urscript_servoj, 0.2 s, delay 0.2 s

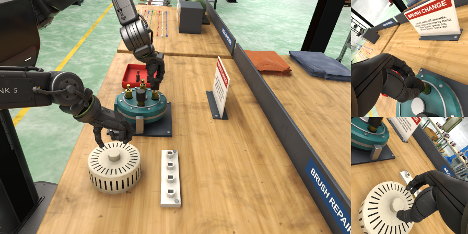R joints 116 56 -123 117 79 -40 31, 507 -173 998, 0 0 -100, 82 58 0, 46, tips 12 10 104, 20 68 105, 6 69 105, -9 33 56, -18 32 50. L joints 128 5 -139 90 108 -81 137, 542 121 1035, 0 0 -100, -28 -96 0, 23, tips 13 -21 104, 20 -55 105, 5 -56 105, -8 -35 47, -18 -35 43. Torso joints 728. Base. Camera 731 -655 1435, -12 82 -56, 98 19 7
servoj([2.0197, 0.9848, -2.1554, 2.0395, 1.3779, -0.6943, 0.5353]) # right
rq_move(111) # right
set_thumb([0.012, 0.010, 0.104]) # right
set_index([0.020, 0.068, 0.105]) # right
set_middle([0.006, 0.069, 0.105]) # right
set_ring([-0.009, 0.033, 0.056]) # right
set_little([-0.018, 0.032, 0.050]) # right
servoj([2.2321, 0.0887, -2.4337, 1.5642, 1.8870, -1.4091, 2.3880]) # left
rq_move(184) # left
set_thumb([0.013, -0.021, 0.104]) # left
set_index([0.020, -0.055, 0.105]) # left
set_middle([0.005, -0.056, 0.105]) # left
set_ring([-0.008, -0.035, 0.047]) # left
set_little([-0.018, -0.035, 0.043]) # left
set_torso([0.728])
set_base([0.000, 0.000, 0.0000])

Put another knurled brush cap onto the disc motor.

servoj([2.0212, 0.9866, -2.1549, 2.0404, 1.3803, -0.6950, 0.5332]) # right
set_little([-0.018, 0.032, 0.049]) # right
servoj([2.2182, 0.0790, -2.4380, 1.5529, 1.8922, -1.4109, 2.4059]) # left
rq_move(230) # left
set_thumb([0.016, -0.046, 0.095]) # left
set_index([0.018, -0.042, 0.101]) # left
set_middle([0.005, -0.042, 0.100]) # left
set_base([0.000, 0.000, -0.0001])
